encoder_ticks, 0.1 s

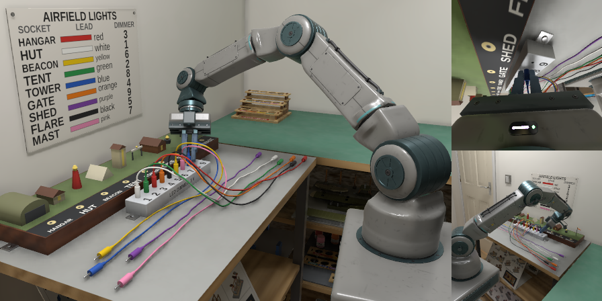R joints 40 50 26 72 10 86 -130, 583 -139 53, -20 59 -78, -94 -33 0, 12. Torso joints 390. Base. Camera 138 847 426, 31 -90 -31, -94 -33 0
2502,2620,2343,2867,2164,3023,565,12,390,0,0,2048

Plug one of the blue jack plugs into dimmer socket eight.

2502,2620,2343,2867,2164,3024,565,26,390,0,0,2048
